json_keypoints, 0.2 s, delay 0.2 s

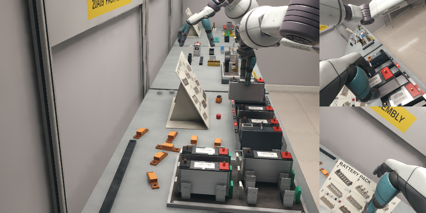R 781 -311 333, 0 0 -100, 100 0 0, 119, tips 21 -14 152, 30 130 154, 6 130 155. L 559 -187 198, 0 1 -100, 6 100 1, 46, tips 22 -23 154, 29 -89 155, 6 -89 155. Base. Camera 814 1405 660, 8 -93 -35, -100 -8 0
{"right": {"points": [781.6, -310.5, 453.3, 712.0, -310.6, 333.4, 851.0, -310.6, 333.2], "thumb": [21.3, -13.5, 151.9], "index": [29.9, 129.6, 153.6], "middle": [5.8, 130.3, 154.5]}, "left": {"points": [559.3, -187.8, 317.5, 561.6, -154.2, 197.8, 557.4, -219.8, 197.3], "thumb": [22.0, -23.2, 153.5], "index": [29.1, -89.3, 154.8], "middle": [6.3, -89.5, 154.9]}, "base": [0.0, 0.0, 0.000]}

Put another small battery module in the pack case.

{"right": {"points": [780.2, -310.5, 454.1, 710.9, -310.5, 334.0, 849.9, -310.5, 334.2], "thumb": [21.3, -13.4, 152.0], "index": [30.0, 129.5, 153.6]}, "left": {"points": [515.1, -277.9, 269.8, 517.4, -252.8, 149.8, 514.2, -303.7, 149.9], "thumb": [24.6, -55.2, 145.3], "index": [29.0, -68.3, 149.5], "middle": [6.6, -77.7, 151.3]}}
